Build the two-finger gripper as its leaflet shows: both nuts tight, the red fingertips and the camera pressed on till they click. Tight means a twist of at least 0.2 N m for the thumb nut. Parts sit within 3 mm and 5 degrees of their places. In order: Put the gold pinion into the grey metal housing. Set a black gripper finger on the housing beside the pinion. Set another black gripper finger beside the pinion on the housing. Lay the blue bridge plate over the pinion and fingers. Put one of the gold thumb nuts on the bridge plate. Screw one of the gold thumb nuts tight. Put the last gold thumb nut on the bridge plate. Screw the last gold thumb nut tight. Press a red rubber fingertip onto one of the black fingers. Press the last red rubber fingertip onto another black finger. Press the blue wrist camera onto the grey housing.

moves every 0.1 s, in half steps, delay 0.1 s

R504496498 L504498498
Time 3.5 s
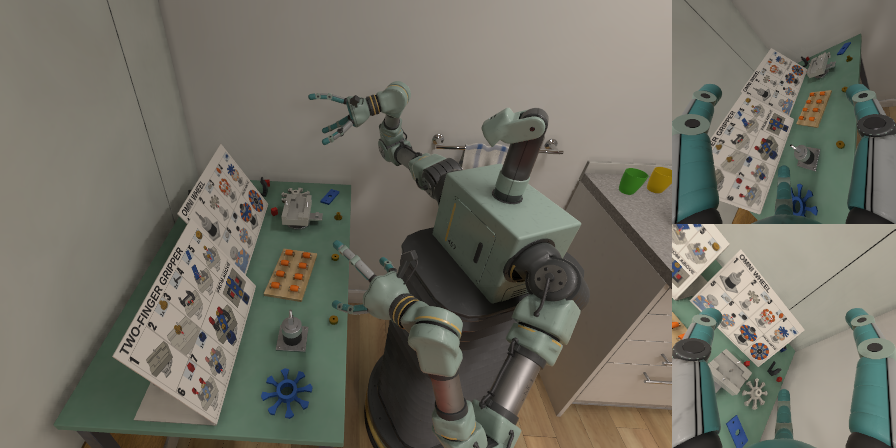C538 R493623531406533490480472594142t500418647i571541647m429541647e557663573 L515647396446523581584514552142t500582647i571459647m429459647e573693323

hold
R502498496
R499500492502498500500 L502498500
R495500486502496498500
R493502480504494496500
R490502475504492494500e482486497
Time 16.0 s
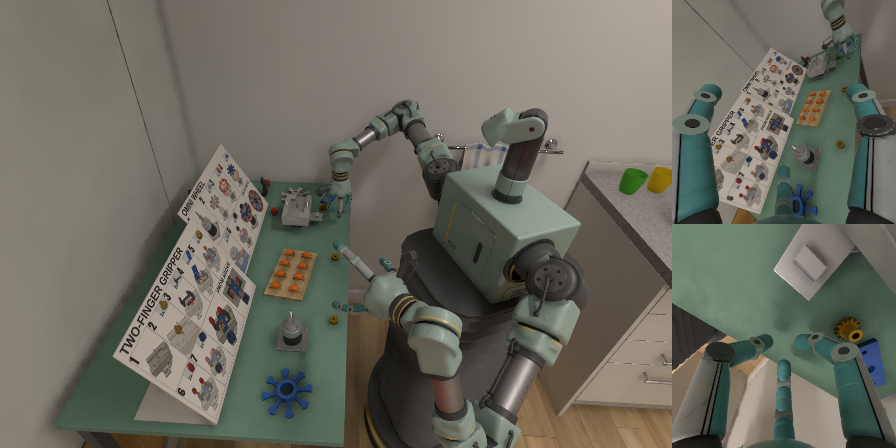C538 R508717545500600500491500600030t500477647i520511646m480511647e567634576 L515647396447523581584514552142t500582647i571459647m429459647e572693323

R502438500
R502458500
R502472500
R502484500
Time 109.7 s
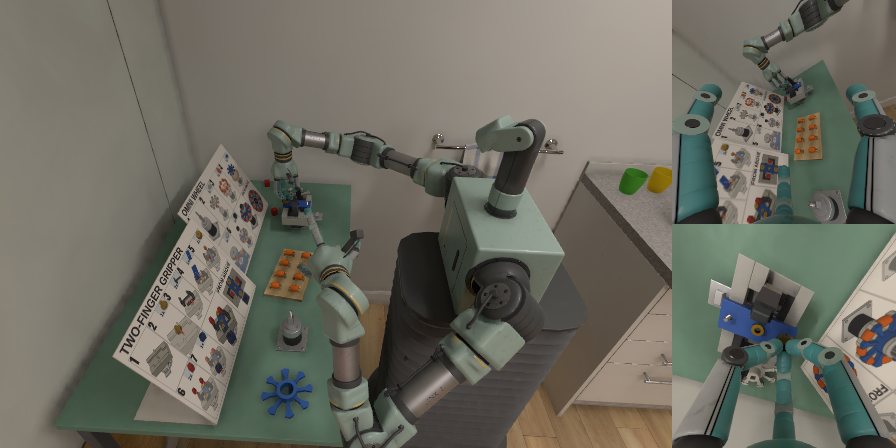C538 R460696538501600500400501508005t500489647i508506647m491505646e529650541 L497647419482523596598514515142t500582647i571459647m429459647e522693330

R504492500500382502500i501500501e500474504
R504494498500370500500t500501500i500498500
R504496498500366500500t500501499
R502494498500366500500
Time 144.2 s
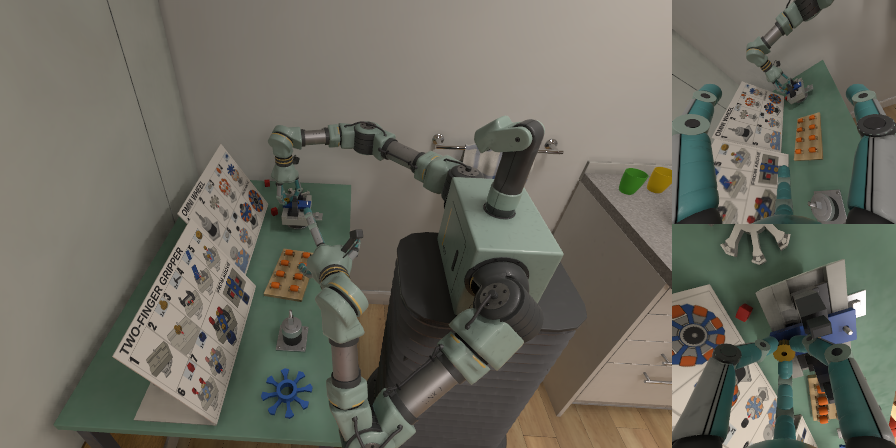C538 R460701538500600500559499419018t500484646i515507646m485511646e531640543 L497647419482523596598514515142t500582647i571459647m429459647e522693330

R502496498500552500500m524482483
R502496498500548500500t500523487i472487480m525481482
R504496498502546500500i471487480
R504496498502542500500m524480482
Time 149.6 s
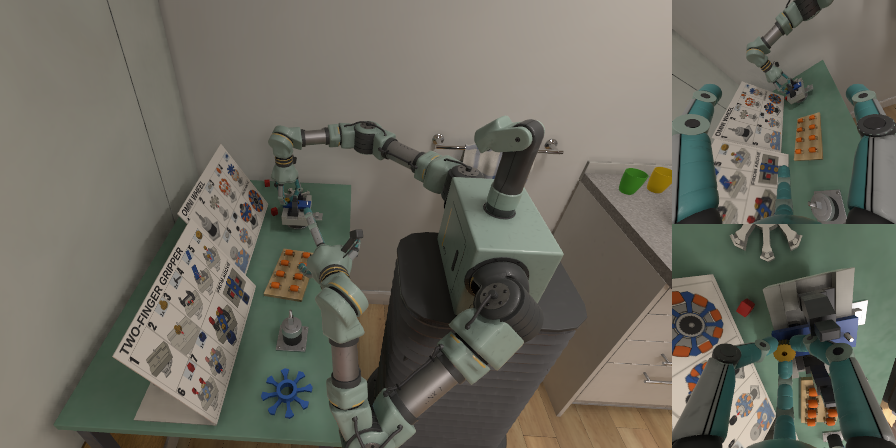C538 R460701538500600500571500430019t500484646i516507646m485511646e531640543 L497647419482523596598514515142t500582647i571459647m429459647e522693330

R504494498500536500500t500519489i475491485m521484485
R504494498500532500500t500521488i472491483m522481484
R504494498500530500500t500522487i470491481m522480482
R504494498500528500500m522478482
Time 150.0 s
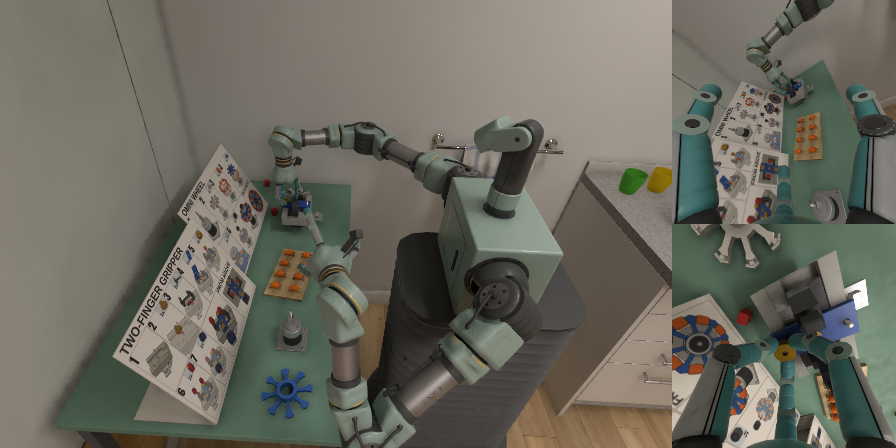C538 R460701538500600500551500414018t500484646i517505646m487513645e531641543 L497647419482523596598514515142t500582647i571459647m429459647e522693330

R504494498500524500500i470493481m521477482
R502494496500518502500i471494483m521476482
R502494496500512502500
R502494496500508500500i471496484m520474482
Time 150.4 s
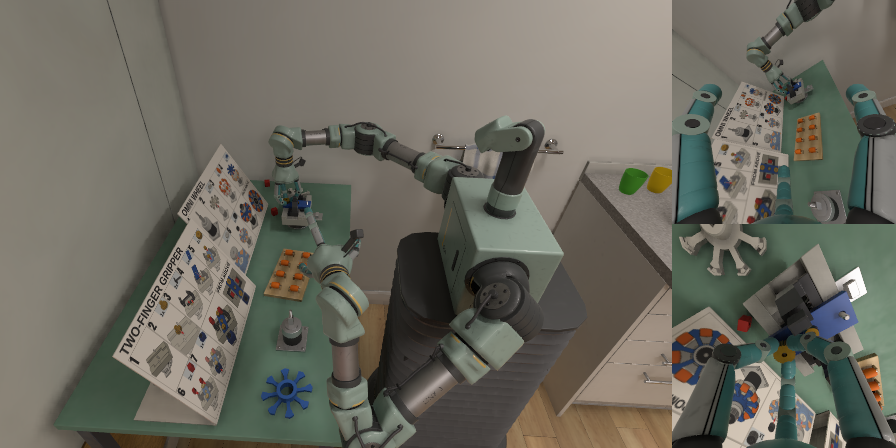C538 R461701538500600500538500408018t500484646i515503645m487514645e531641543 L497647420482523596598514515142t500582647i571459647m429459647e522693330

R502494496500508500500
R500494496502508500500i471498484m520472481
R500494496502508500500
R500494496500512500500i470499484m519471481
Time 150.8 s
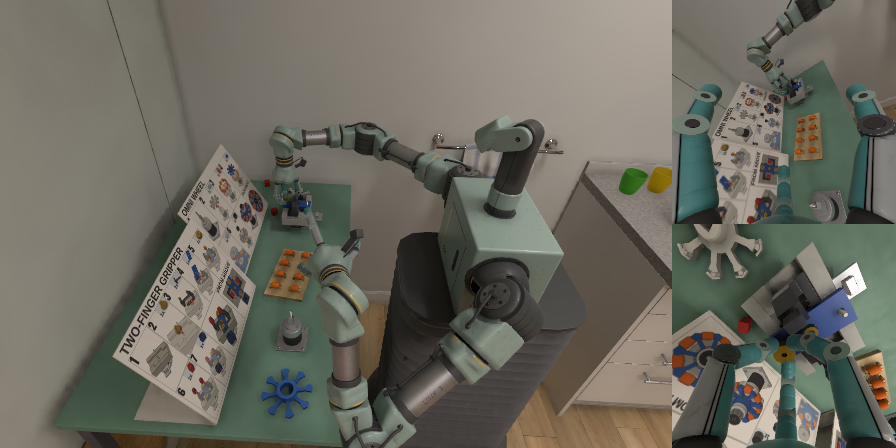C538 R461701538500600500534500406017t500484646i515503645m487514645e532641544 L497647420482523596598514515142t500582647i571459647m429459647e522693330

R500494496500514500500
R502494496500514500500t501521488i470500484m518470481
hold
R500494496500508500500t501521487i470502483m518469480
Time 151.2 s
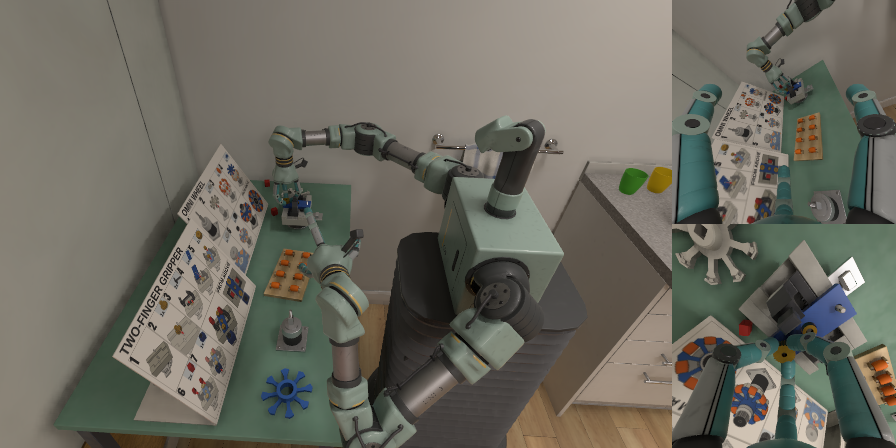C538 R461701538500600500528500404017t500484646i515504645m487514645e531641543 L497647419482523596598514515142t500582647i571459647m429459647e522693330

hold
R500494496500506502500t501522488i470502484m518468480
R500494496500506502500
hold
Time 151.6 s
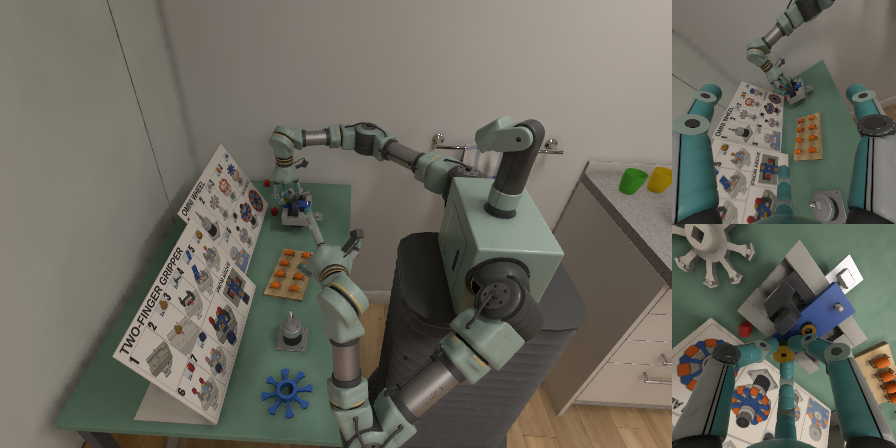C538 R461701538500600500525500403017t500484646i514505645m486513646e531641543 L497647419482523596598514515142t500582647i571459647m429459647e522693330

R502496498500500500500
hold
Rt501523487i472500485m519469479
hold
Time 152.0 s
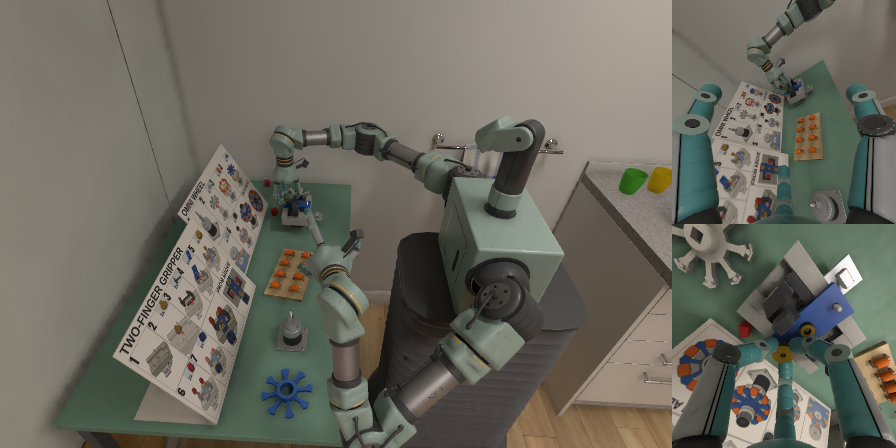C538 R461701538500600500524500403018t500484646i513507645m484511646e532641544 L497647419482523596598514515142t500582647i571459647m429459647e522693330

hold
R502496498500500500500
hold
hold
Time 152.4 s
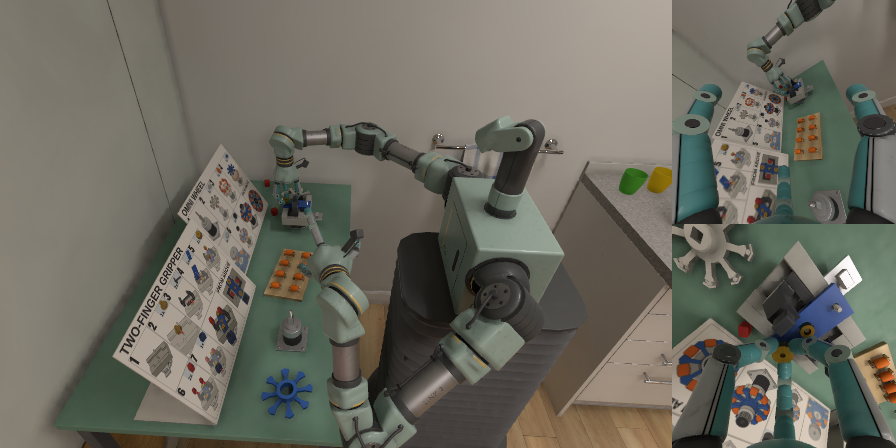C538 R461701538500600500525500403018t500484646i512508645m483511646e532641544 L497647419482523596598514515142t500582647i571459647m429459647e522693330

hold
Rt501522487i475499486m522471478
Rt500512494i488497494m513484491
Rt500500501i500499500m501500500
Rt500498500i501501500m499501500
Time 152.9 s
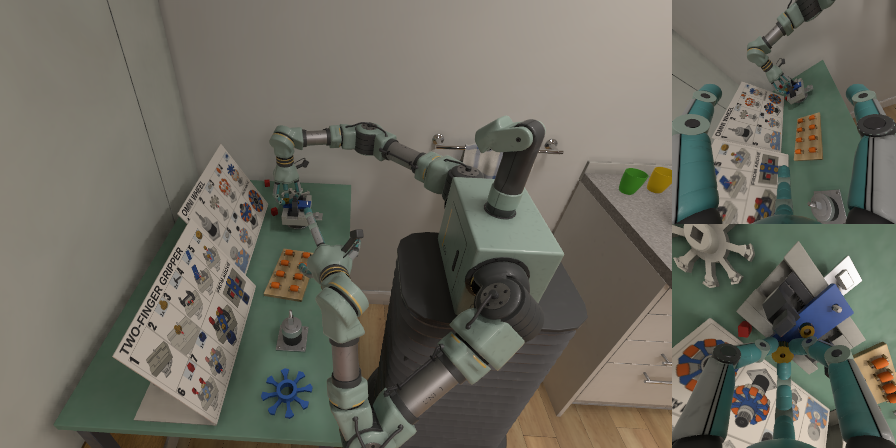C538 R461701538500600500525500403018t500484646i512508645m482510646e532641544 L497647419482523596598514515142t500582647i571459647m429459647e522693330

Rt500497500i501502500m497501500
Rt500497499i502503500m496500500
hold
Rm499500500
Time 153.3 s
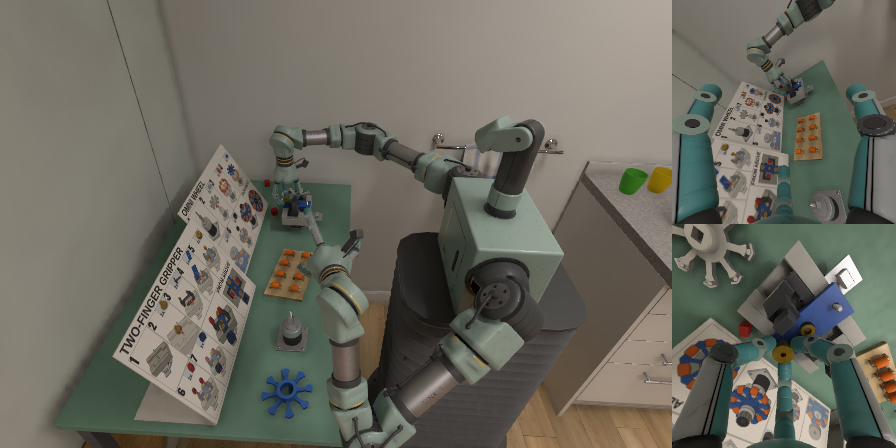C538 R461701538500600500524500403025t500480646i515509646m480512647e532641544 L497647419482523596598514515142t500582647i571459647m429459647e522693330

Rt500498500i501501500m501499500
Ri503501500
hold
Ri503501501
Rt500499501
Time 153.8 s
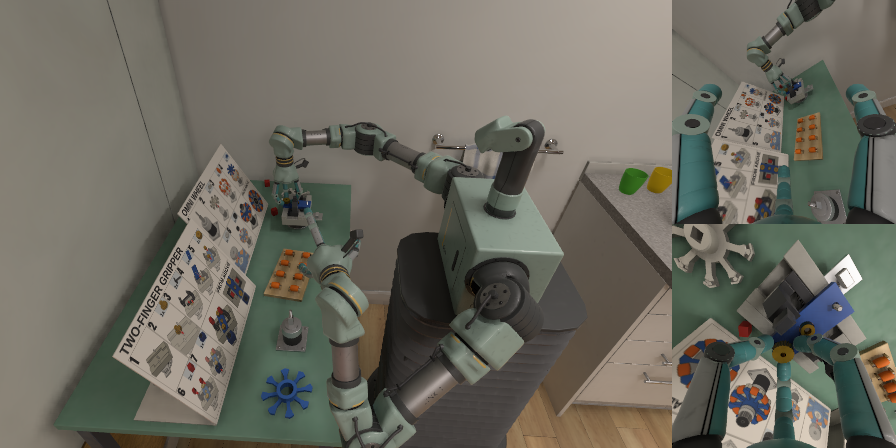C538 R461701538500600500524500403029t500478646i518511646m480512647e532641544 L497647419482523596598514515142t500582647i571459647m429459647e522693330

hold
Rt500499500
R504488498t500497500i505502501m498502500 L501498488498498500500t500492500i493504500m507504500
R502472498 L498498472494494500500t500488500i489506500m511506500
R504452494i506502501 L494500440482484503500t500489500i490506500m510506500
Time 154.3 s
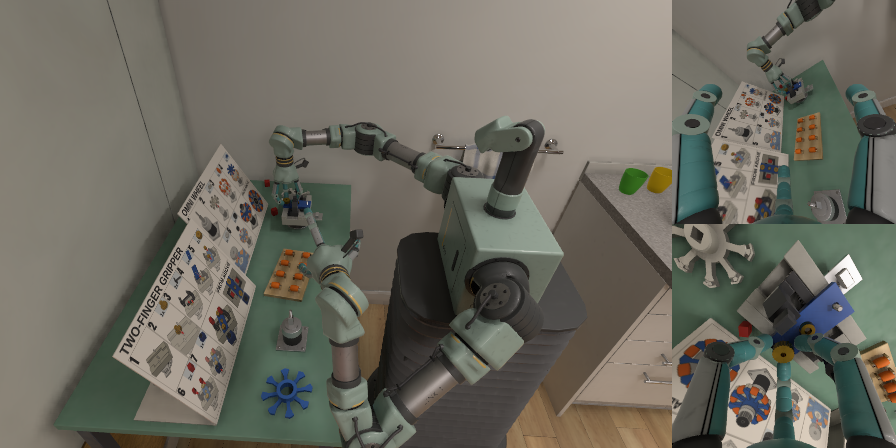C538 R461701538500600500524500403030t500477647i519512646m480511647e532641544 L497647419482523596598514515142t500582647i571459647m429459647e522693330

R503438490500494502500i501501500 L487500407468472506500t500491500i491505500m509505500
R507438485498492502500 L483502383458462507500t500494500i490506500m510506500e526412392
R507446487498492500500i499500500 L483502381452458507500t500495500i490506500m510506500e529400396
R507458489498494500500 L484502389450458506500t500495500i491505500m509505500e528396412
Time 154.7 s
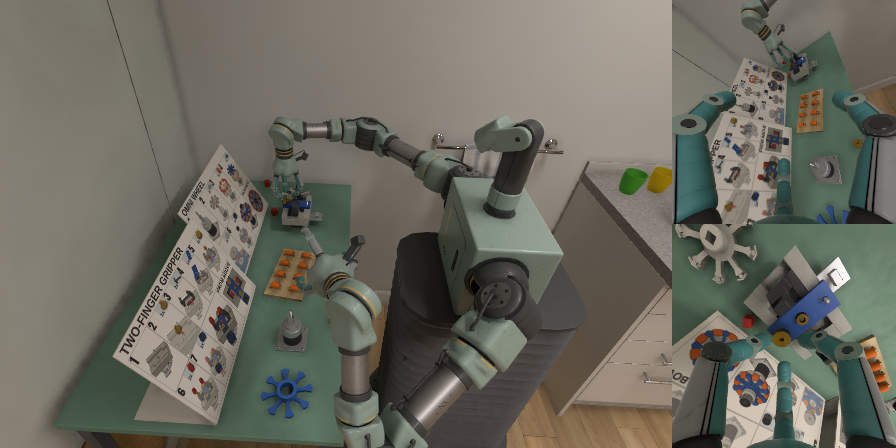C538 R461692537499600500527500404037t500474647i523514647m478513647e532636544 L494648405468538587594520527115t500566647i556468647m444468647e525683315

R504462494498494500500 L485502397450458506500t500493500i490506500m510506500
R505468490498492500500 L483502403450458506500t500492500i490506500m510506500
R511474481496490500500 L485504405450458506500t500492500i490506500m510506500
R514480473496486500500 L485502403448458506500t500492500i490506500m510506500
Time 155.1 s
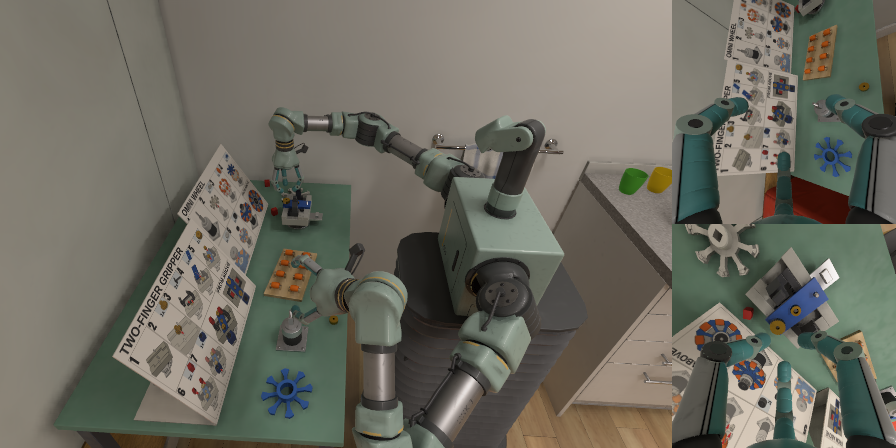C538 R462685535499600498530499405036t500474647i523513647m478513647e533632544 L491649387449557564586532541095t500560647i546474647m454474647e531664301

R516480471496486502500 L485502401448458506500t500492500i495503500m505503500
R518478467496484502500 L483502397448458504500t500492500i495503500m505503500
R521474456494480502500 L480504393450458504500t500489500i496502500m504502500
R531472434490468503500 L480504393454462503500t500496500i498501500m502501500
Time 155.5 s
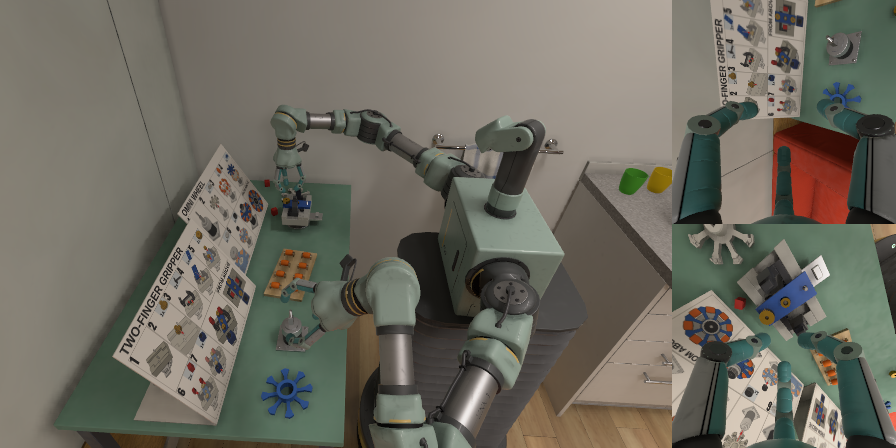C538 R464682531499600496538497407036t500474647i523513647m478513647e534631545 L487651368434570528572549549073t500550647i536479647m464479647e536647294

R543476403484452505500 L483506401460468503500t500493498i489506497m511506497e535446479
R553484380481438509500 L488504421470476502500t500496500i499500500m501500500e531458484
R559492369479430514500 L492502442480484501500t500493499i493504498m507504498e525468488
R559496369479428518500 L496500468490490501500t500498501i504498501m496498501
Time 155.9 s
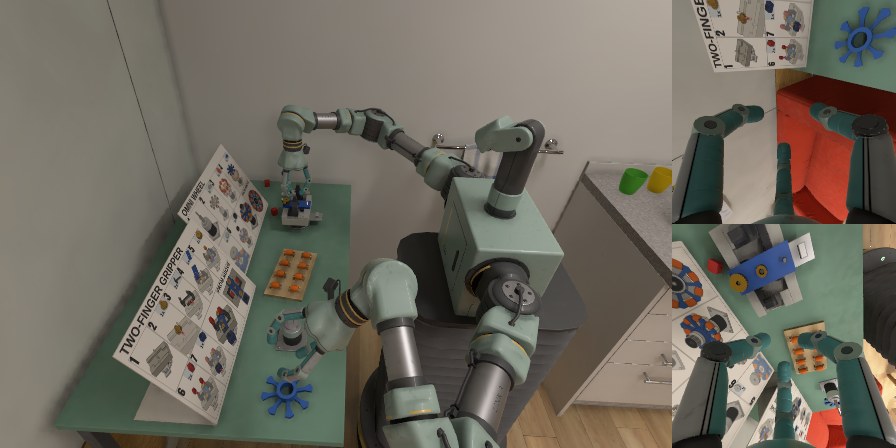C538 R471678514497599487562492422036t500474647i523513647m478513647e537631547 L483652347430571490560565548055t500540646i529483646m471483646e542636290

R557498370477426520500 L499498486t500499500
R557500372478424522500
R557500372478424526500 L502498500
R557498372478424530500
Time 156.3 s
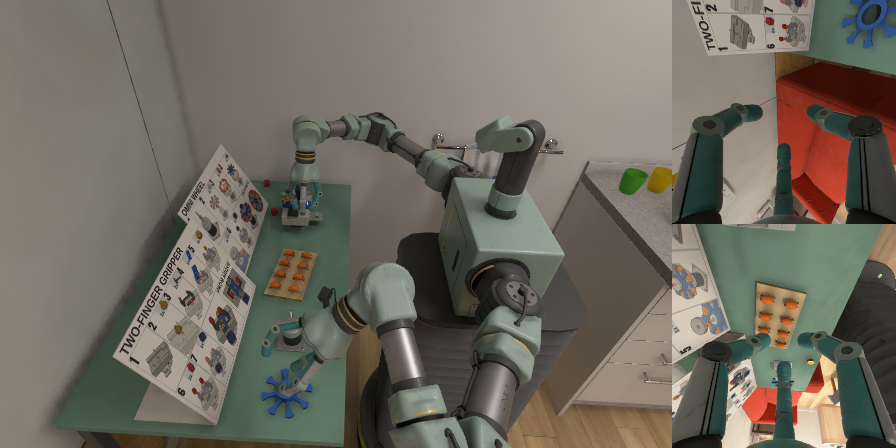C538 R481677491495596473591493459036t500474647i523513647m478513647e538636549 L482653342431571484557567547058t500538647i532482647m468482647e544634289

R557498372478426532500
R557500370478428534500
R559502369479430536500
R557514372481432537500
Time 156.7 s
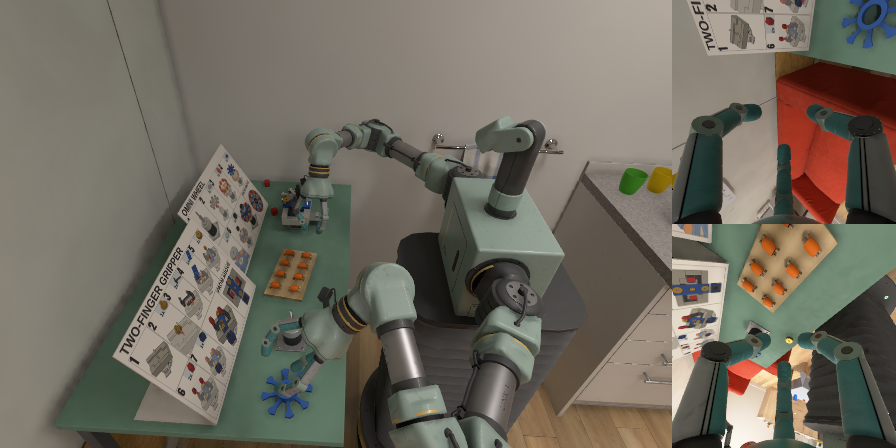C538 R489677470493592460600507499036t500474647i523513647m478513647e535641546 L482653342431570484557567547059t500538646i532481647m468481647e544634289

R555534376481436539500
R550562388483442539500
R543588405483446537500
R533600427486454533500
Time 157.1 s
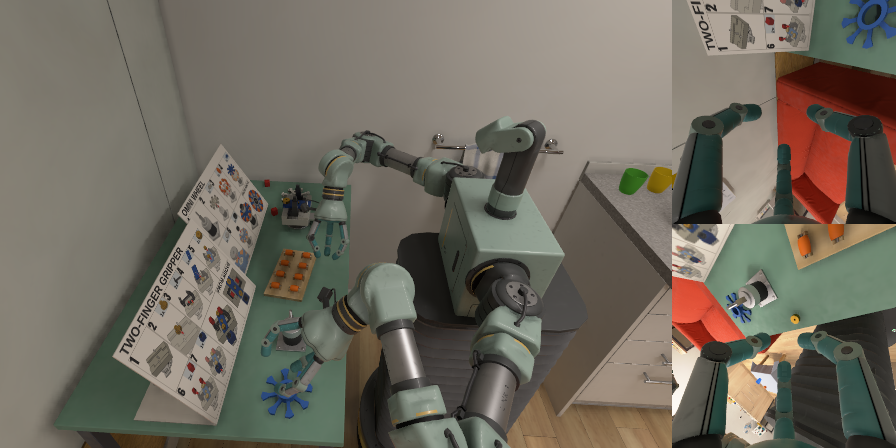C538 R499681446492585447588531537036t500474647i523513647m478513647e529649540 L482653342431570484557567547059t500538646i532481647m468481647e544634289

R524596450488464527500
R518574469491478521500
R513550481495486512500
R507528489499492508500
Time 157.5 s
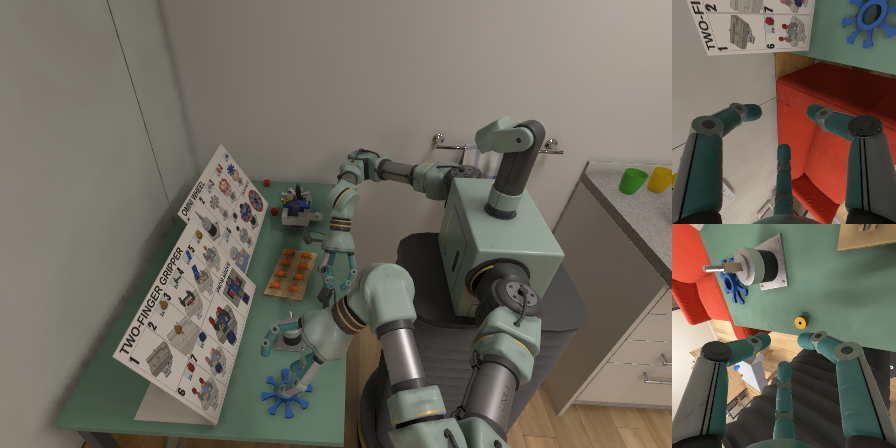C538 R505700433491578438565552555036t500474647i523513647m478513647e528663537 L482653342431571484557567547059t500538646i532481647m468481647e544634289

hold
R502502500
hold
hold
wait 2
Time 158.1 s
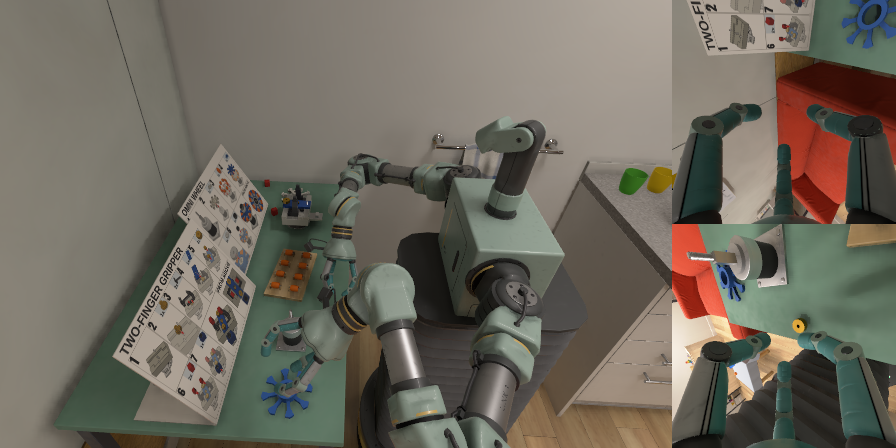C538 R506704431491577437562554557036t500474647i523513647m478513647e528666536 L482653342431570484557567547059t500538646i532481647m468481647e544634289

R502498504 L504494502
hold
hold
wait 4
R502504494508500499500
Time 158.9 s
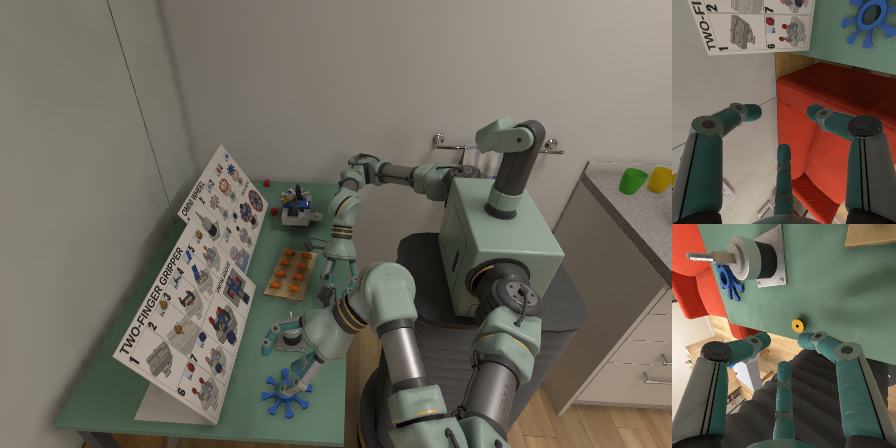C538 R506704432491577437562554557036t500474647i523513647m478513647e528666536 L483652342431570484557567547059t500538646i532481647m468481647e544634289

R501512488520500497500
R500520478536500495500
R500522474546500493500
R498524472554500492500
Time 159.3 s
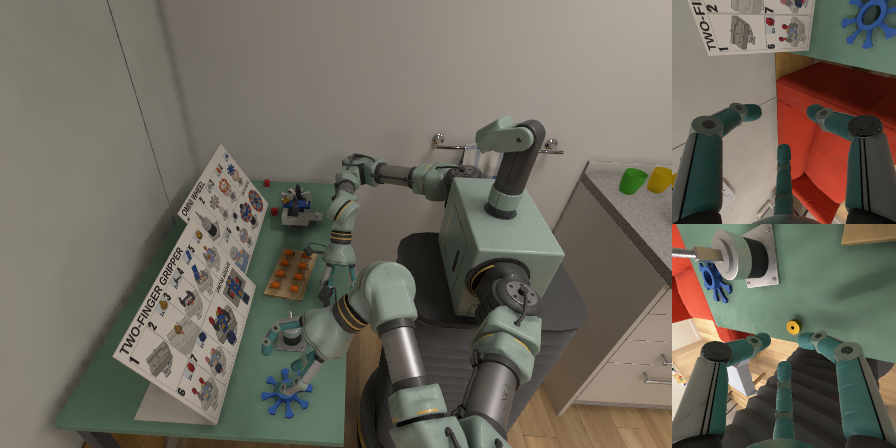C538 R506707429493585448563544564036t500474647i523513647m478513647e523664531 L483652343431570484557567547059t500538646i532481647m468481647e544634289

R500524474556500492500
R500526476558500494500
R500528478554500494500
R501534480546500495500 L504496504
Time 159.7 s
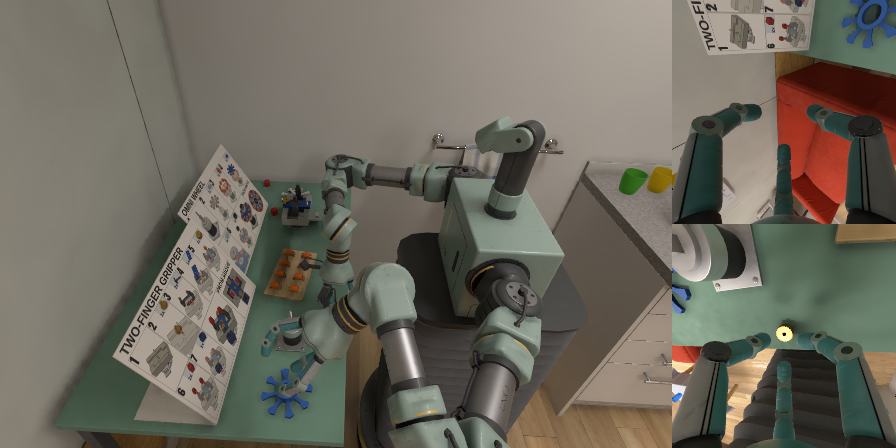C538 R505712425498598480564517575036t500474647i523513647m478513647e510653510 L483652342431571484557567547059t500538646i532481647m468481647e544634289

R503542484534500496500
R503542490
R502538496
R502528500
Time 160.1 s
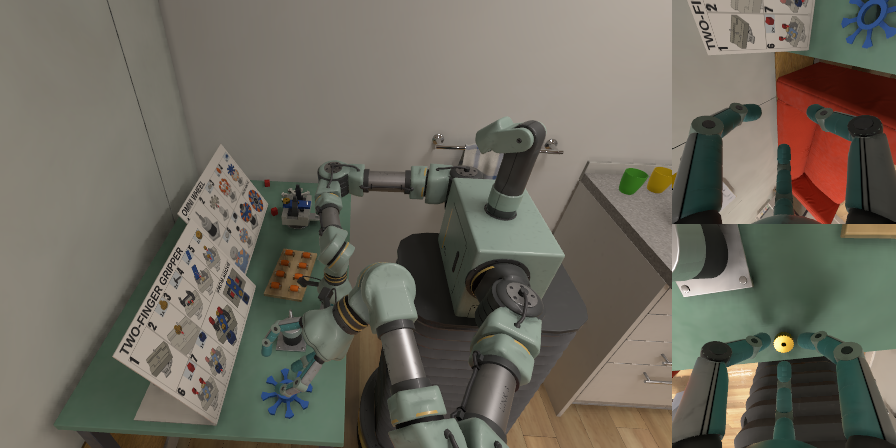C538 R505719423500600499564501577036t500474647i523513647m478513647e504650493 L483652342431571484557567547059t500538646i532481647m468481647e544634289

R502518502500500500500
R502508502
hold
hold
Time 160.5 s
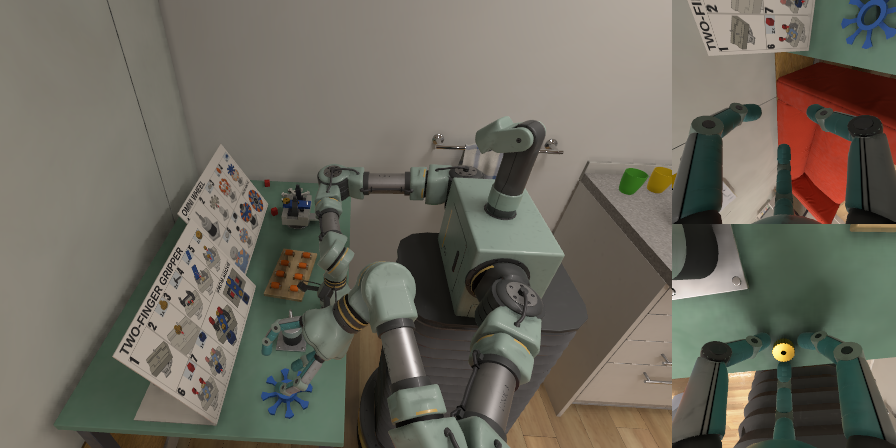C538 R505723423500600500564500577036t500474647i523513647m478513647e505652492 L483652343431570484557567547059t500538646i532481647m468481647e544634289

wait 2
Rt500506500i495497500m504497500
hold
Rt500506500i495497500m504497500
Rt500506500i495497500m505497500
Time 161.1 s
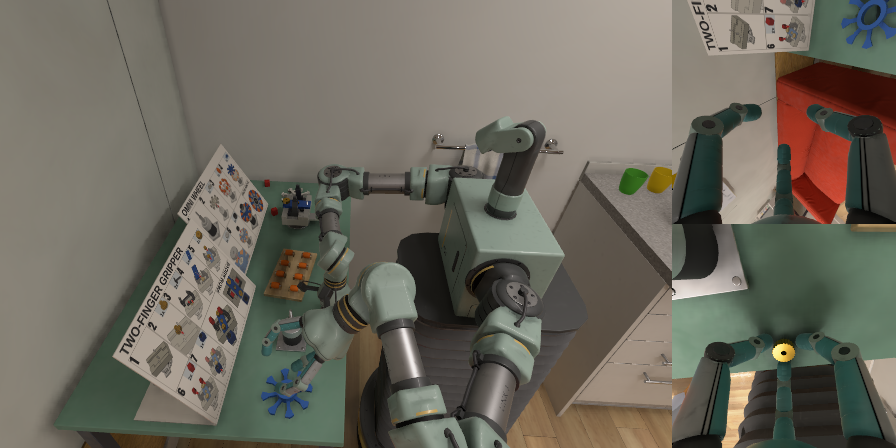C538 R505723423500600500564500577029t500478647i520512647m480512647e505653492 L483652342431571484557567547059t500538646i532481647m468481647e544634289

Rt500506500i495497500m505497500
Rt500501500i497498500m505497500
Rt500503498i495497497m504498498
Rt500507496i491494495m508495495
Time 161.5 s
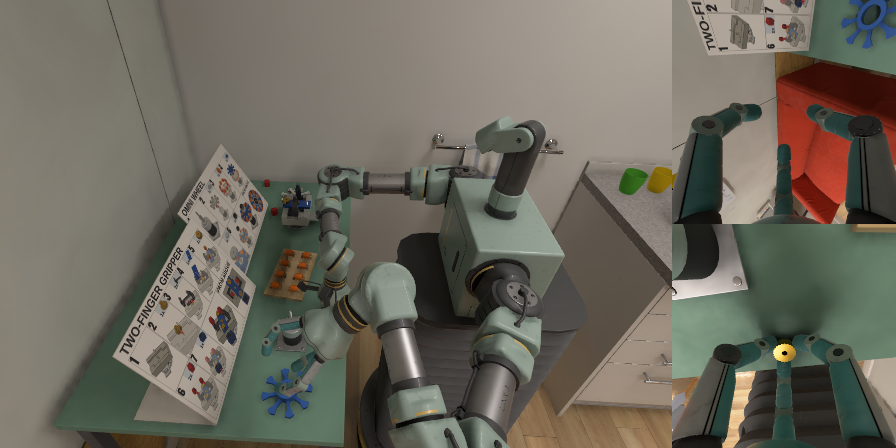C538 R505723423500600500564500577022t500482648i517510648m483510648e505652492 L483652342431570484557567547059t500538646i532481647m468481647e544634289

Rt500511495i487493493m512494493
Ri488493494
Rt500509496
hold
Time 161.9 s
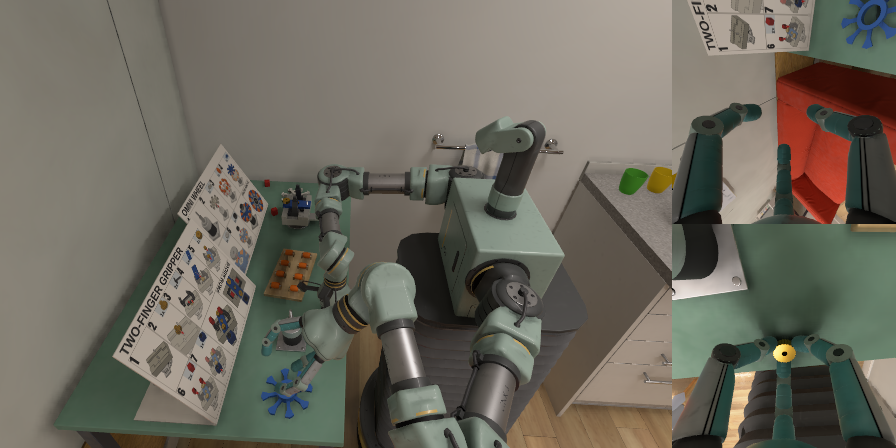C538 R505723423500600500564500577020t500483647i516510647m484509646e505653492 L483652342431571484557567547059t500538646i532481647m468481647e544634289

hold
R502480502
R502458504
R499418512500502500500
R498386524500504500500
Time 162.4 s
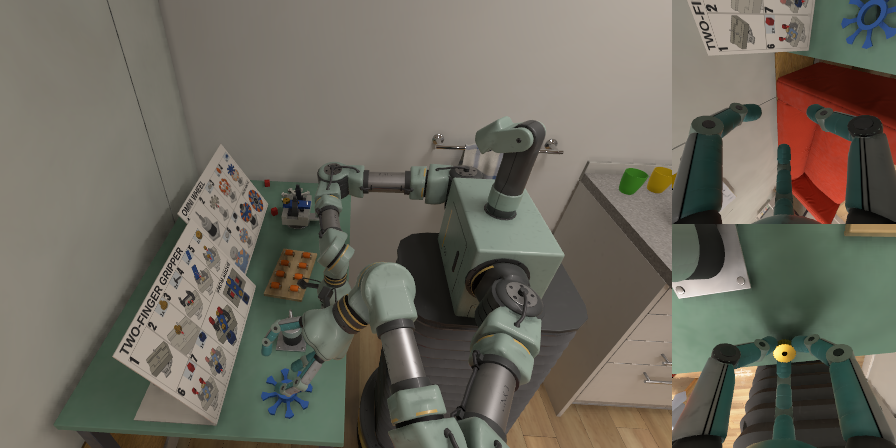C538 R505719423500600499564500577020t500483646i516510647m484509646e504651493 L483652342431571484557567547059t500538646i532481647m468481647e544634289

R492374551500508500500
R490384577500512500500
R488412607500516500500
R489438625500516500500
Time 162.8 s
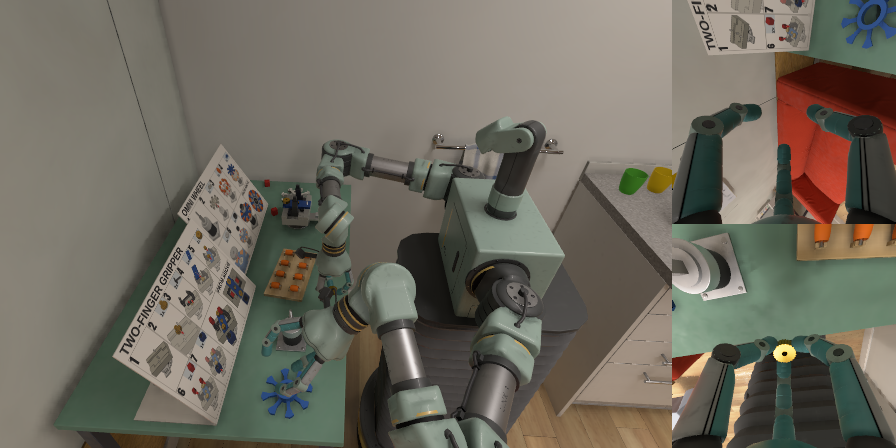C538 R503698433500600499569501573020t500483646i516510647m484509646e506637501 L483652342431570484557567547059t500538646i532481647m468481647e544634289

R490464639500518500500
R492480643502518500500
R494488645502520500500
R494490645502520500500
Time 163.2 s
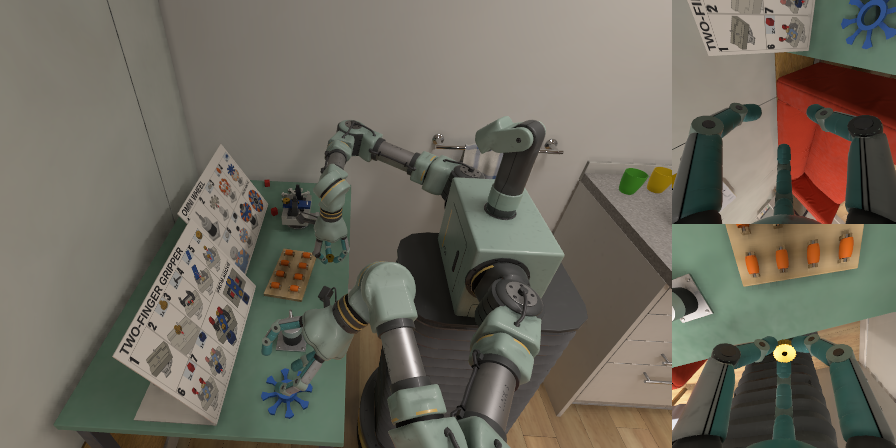C538 R501692457499600499576501565020t500483646i516510647m484509646e516631523 L483652343431570484557567547059t500538646i532481647m468481647e544634289

R494490645500520500500
R494490645500520500500
R494490645500520500500
R492490645502520500500
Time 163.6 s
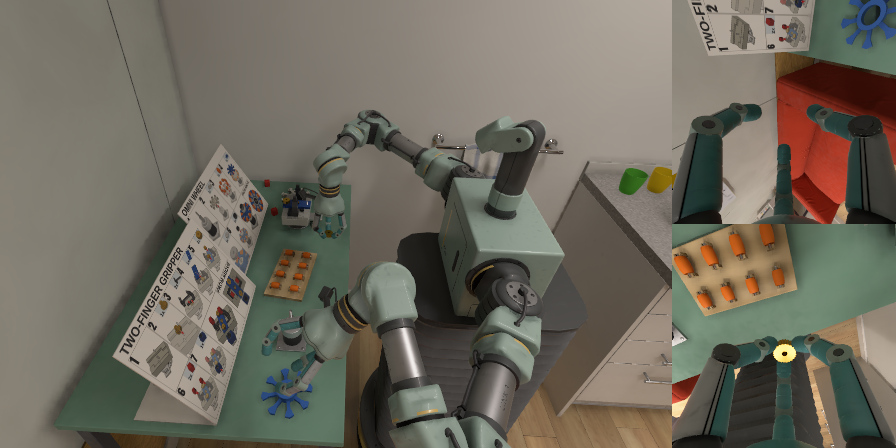C538 R500691483500600499584501554020t500483646i516510647m484509646e533630543 L483652343431570484557567547059t500538646i532481647m468481647e544634289

R492490643502520500500
R490490643502518500500i489492493
R482490642502518500500
R468492637502516500500
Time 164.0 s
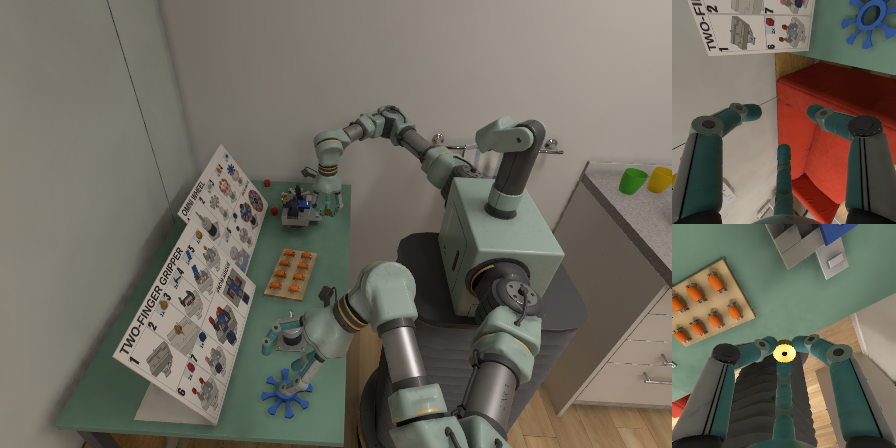C538 R498689510500600499590501544020t500483646i516509647m484509646e549631556 L483652343431570484557567547059t500538646i532481647m468481647e544634289

R443494624500516500500
R422498608500514500500
R420510580502512500500
R432524555
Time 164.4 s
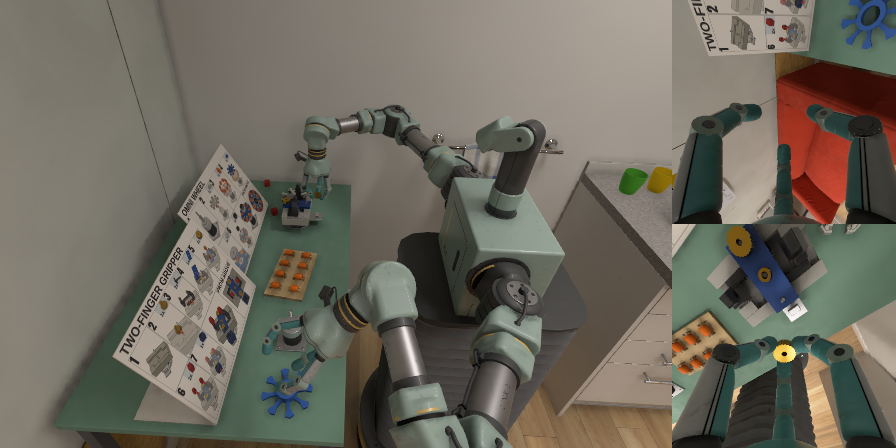C538 R489689530500600498593500536020t500483646i516509646m484509646e554632558 L483652343431570484557567547059t500538646i532481647m468481647e544634289

R460530527
R483526509
R498516500
hold
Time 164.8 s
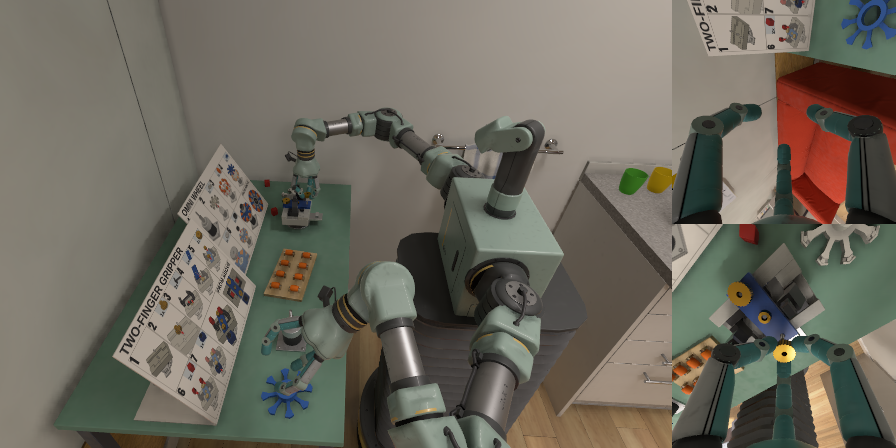C538 R480694537501600499594499533020t500483646i516509646m484509646e548633555 L482652343431571484557567547059t500538646i532481647m468481647e544634289

R502498498500502502500
Ri490493495
hold
R502498500
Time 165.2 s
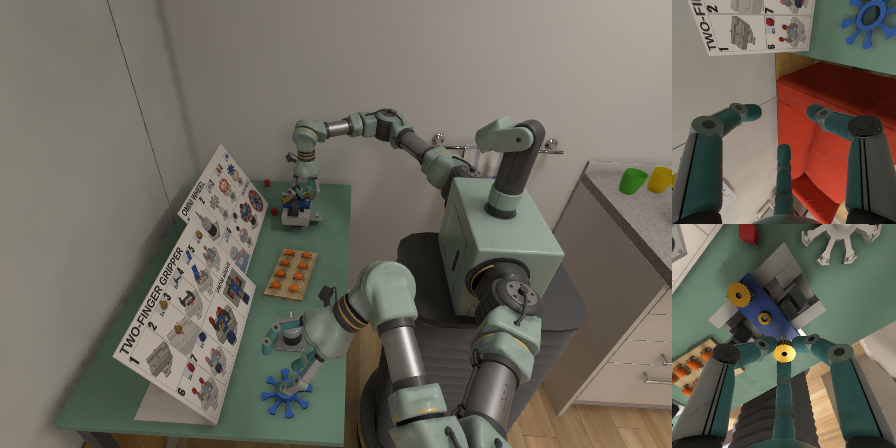C538 R480695537500600500595500532020t500483646i516509646m484509646e548634555 L483652343431570484557567547059t500538646i532481647m468481647e544634289

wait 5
R502496498
hold
hold
R502496498
hold
hold
hold
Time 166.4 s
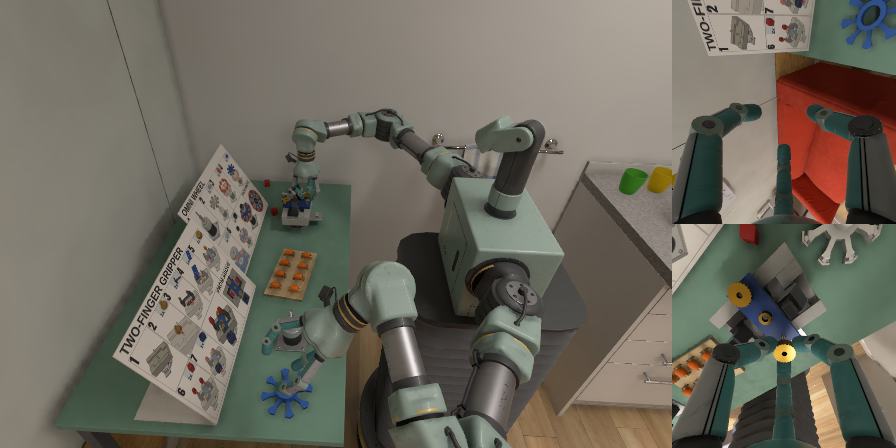C538 R479695537500600500595500532020t500483646i516509646m484509646e548634555 L483652343431570484557567547059t500538646i532481647m468481647e544634289

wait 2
R502500498
R502504498500498502500
R500508496
R500510498
R502510498498500500500
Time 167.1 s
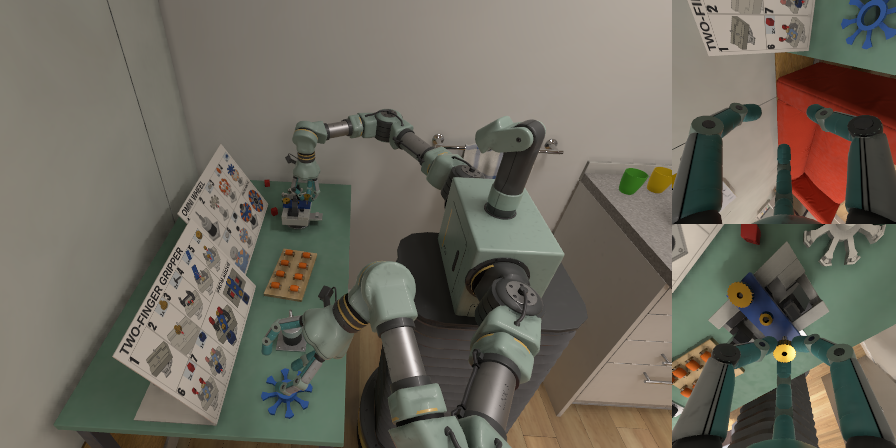C538 R479696537499600500594501533020t500483646i516509646m484509646e548634555 L483652343431570484557567547059t500538646i532481647m468481647e544634289

R502510500
R502512500
R502512500
R502512498
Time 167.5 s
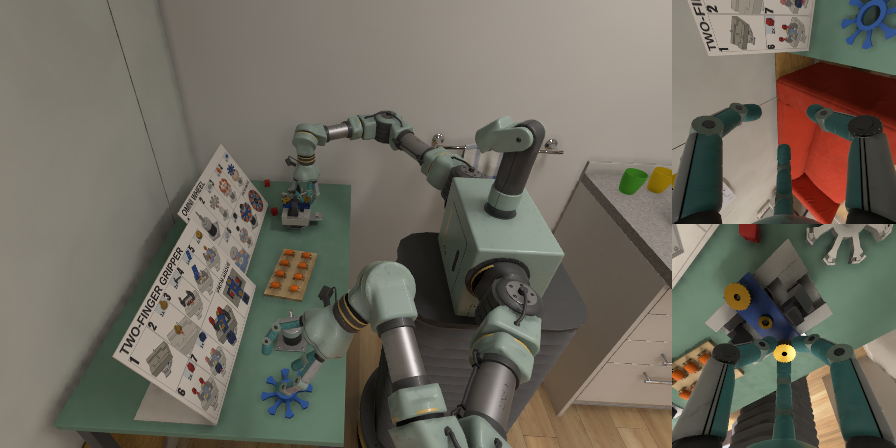C538 R479699537499600499594501533020t500483646i516509646m484509646e548636555 L483652343431570484557567547059t500538646i532481647m468481647e544634289

R502506498
hold
hold
R502500498500542500500
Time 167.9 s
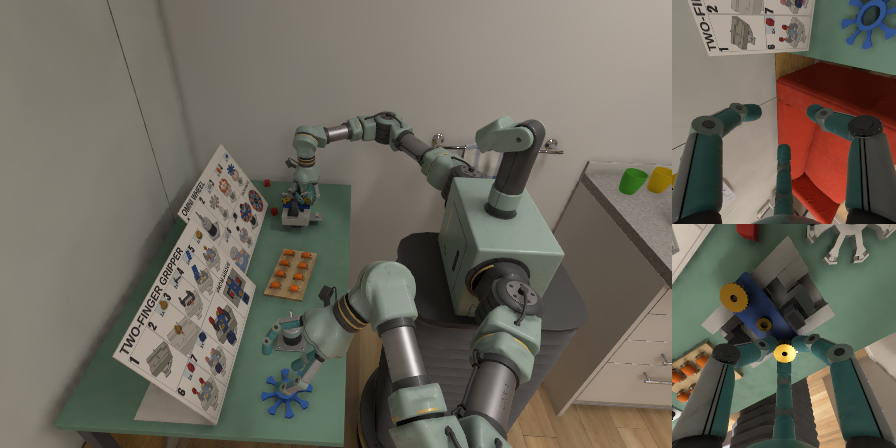C538 R479700537499600499594501533020t500483646i516509646m484509646e548636555 L483652343431570484557567547059t500538646i532481647m468481647e544634289

R502500498500584500500
R502498500500616500500
R502498500500616500500
R502498500500582500500i487495495m510492494
